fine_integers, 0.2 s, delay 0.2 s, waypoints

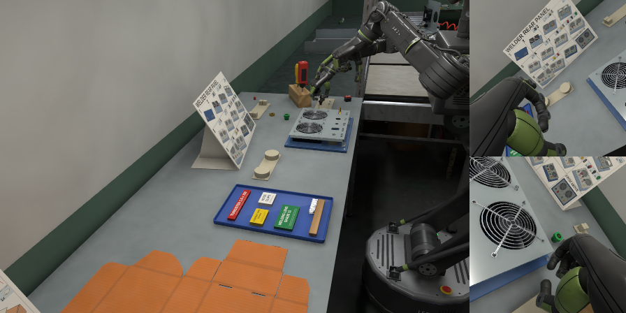R 542 -195 79, 1 2 -100, 80 60 2, 7, tips 17 31 107, 18 63 108, 6 43 74, -9 40 66, -21 39 59. L 403 266 329, -1 -1 -100, -100 1 1, 61, tips 14 -6 125, 19 -31 88, 4 -132 119, -9 -33 68, -19 -34 62. Base. Camera 315 1497 690, 33 -82 -47, -94 -34 -7
54248,-19471,7911,14003,28117,405,692,1719,3116,10661,1794,6284,10790,606,4333,7407,-950,4032,6589,-2144,3917,5910,40315,26568,32923,22016,-22224,-44,6070,1375,-556,12480,1938,-3081,8771,435,-13171,11862,-923,-3283,6775,-1945,-3373,6159,0,0,0

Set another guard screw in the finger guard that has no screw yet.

53316,-24359,7156,11753,29127,527,703,1725,3201,10690,1790,6267,10780,620,4355,7342,-951,4037,6521,-2128,3917,5913,40320,26625,32906,22020,-22222,-49,6091,1402,-620,12476,1931,-3091,8855,436,-13167,11866,-972,-3263,6710,-1838,-3384,6210,8,-4,1
